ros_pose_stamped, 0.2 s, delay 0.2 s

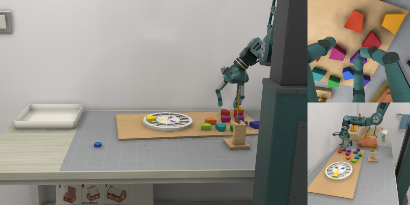R 464 48 71, 0 1 -100, -15 -99 -1, 35, tips 0 -54 152, 10 6 152, -10 6 152. Base. Camera -1004 432 497, 96 -4 -28, -3 -100 1
pose: {position: {x: 0.4641, y: 0.0475, z: 0.0707}, orientation: {x: -0.997, y: 0.074, z: -0.001, w: 0.006}}
gripper: {position: 0.0350}
thumb: {thumb_x: 0.0000, thumb_y: -0.0538, thumb_z: 0.1524}
index: {index_x: 0.0105, index_y: 0.0060, index_z: 0.1521}
middle: {middle_x: -0.0100, middle_y: 0.0058, middle_z: 0.1523}
base: {forward: 0.0000, left: 0.0000, turn_left: 0.000}

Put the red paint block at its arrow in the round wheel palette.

pose: {position: {x: 0.4755, y: -0.0046, z: 0.0588}, orientation: {x: -0.996, y: 0.091, z: -0.001, w: -0.001}}
gripper: {position: 0.0348}
thumb: {thumb_x: 0.0000, thumb_y: -0.0538, thumb_z: 0.1519}
index: {index_x: 0.0106, index_y: 0.0061, index_z: 0.1521}
middle: {middle_x: -0.0103, middle_y: 0.0058, middle_z: 0.1523}
